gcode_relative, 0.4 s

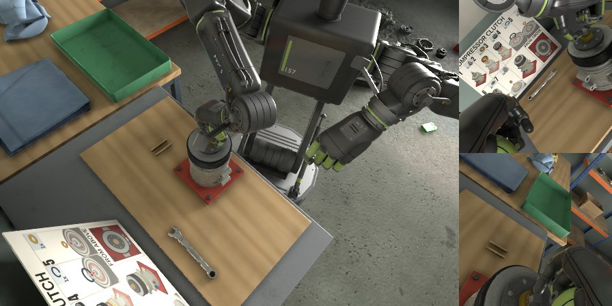R 449 -163 198, 0 0 -100, -49 -87 0, 2, tips 17 35 106, 18 59 108, 7 45 63, -10 43 56, -22 41 51. L 424 96 245, 0 -1 -100, -77 64 -1, 21, tips 16 -22 106, 17 -72 108, 6 -44 74, -10 -40 66, -21 -39 59. Camera 811 -13 799, -49 -13 -86, -37 93 7

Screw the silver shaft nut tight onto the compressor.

T1 G91 G1 X-0.5 Y-1.6 Z0.6 A0.4 B-0.6 C48.3 S10.7
T1 M100 (thumb) -0.1 -5.3 2.0
T1 M100 (index) -1.0 4.1 -0.2
T2 G91 G1 X-0.3 Y-0.4 Z0.2 A0.0 B0.0 C0.0 S21.6
